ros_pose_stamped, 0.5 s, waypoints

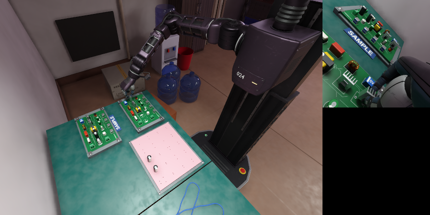R 465 -411 44, -1 -1 -100, 100 6 -1, 1, tips 13 29 104, 13 47 105, 5 38 52, -8 36 47, -18 35 43. Base. Camera 682 225 640, -39 -57 -73, -83 56 1
pose: {position: {x: 0.4647, y: -0.4107, z: 0.0438}, orientation: {x: 0.686, y: 0.728, z: -0.006, w: 0.002}}
gripper: {position: 0.0013}
thumb: {thumb_x: 0.0126, thumb_y: 0.0286, thumb_z: 0.1039}
index: {index_x: 0.0134, index_y: 0.0474, index_z: 0.1054}
middle: {middle_x: 0.0053, middle_y: 0.0375, middle_z: 0.0525}
ring: {ring_x: -0.0083, ring_y: 0.0356, ring_z: 0.0473}
little: {little_x: -0.0182, little_y: 0.0347, little_z: 0.0430}
base: {forward: 0.0000, left: 0.0000, turn_left: 0.000}

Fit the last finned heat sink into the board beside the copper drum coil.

pose: {position: {x: 0.4648, y: -0.4099, z: 0.0402}, orientation: {x: 0.719, y: 0.695, z: 0.019, w: 0.020}}
gripper: {position: 0.0006}
thumb: {thumb_x: 0.0139, thumb_y: 0.0377, thumb_z: 0.1011}
index: {index_x: 0.0156, index_y: 0.0368, index_z: 0.1013}
middle: {middle_x: 0.0053, middle_y: 0.0370, middle_z: 0.0531}
ring: {ring_x: -0.0084, ring_y: 0.0354, ring_z: 0.0474}
little: {little_x: -0.0179, little_y: 0.0347, little_z: 0.0429}
base: {forward: -0.0004, left: 0.0003, turn_left: 0.000}
